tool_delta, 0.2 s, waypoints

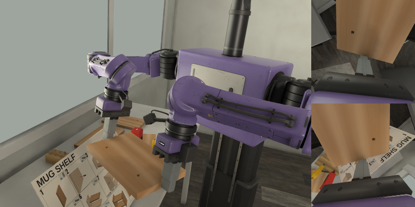R -119 373 706, -14 99 -9, -77 -17 -62, 0. L 57 373 491, -11 99 -13, 76 17 63, 0. Base. Camera 1458, 3 34 94, 100 -7 0

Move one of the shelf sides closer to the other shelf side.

R508499498499502500500 L508501498501503502500 B497500509
